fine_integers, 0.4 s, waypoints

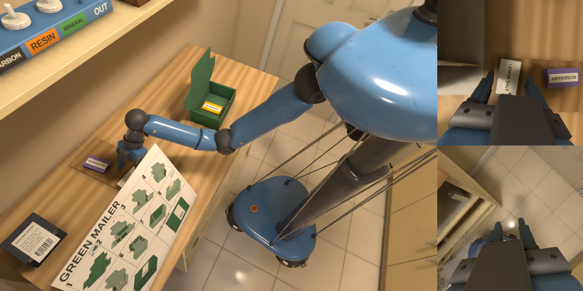R 432 -285 -9, 42 0 -91, 2 -100 1, 36. L 245 768 71, -24 37 -90, 84 55 0, 68. Base. Camera -259 714 889, 48 -31 -82, -43 -90 9
43157,-28541,-862,30646,398,6777,3638,24459,76786,7102,-12968,-24010,-3021,6758,0,0,0

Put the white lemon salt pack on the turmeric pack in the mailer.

43160,-28534,-859,30644,398,6775,3638,24481,76773,2786,-12860,-24051,-2992,6758,10,7,0
